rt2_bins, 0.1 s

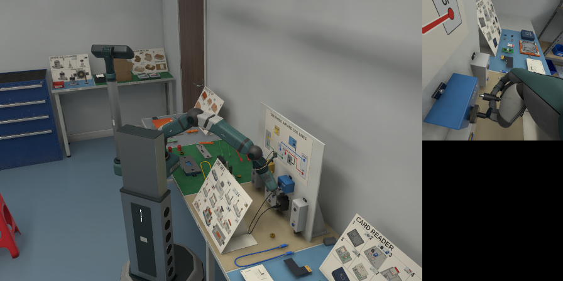R -7 -728 1043, 50 -24 -83, -79 -53 -32, 2, tips 12 34 107, 19 56 107, 6 46 62. Base. Camera -1511 -1055 2063, 82 37 -44, 41 -91 0

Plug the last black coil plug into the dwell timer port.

0 129 128 128 138 126 126 255 128 128 128 128 128 128 128 128 128 128 128 128
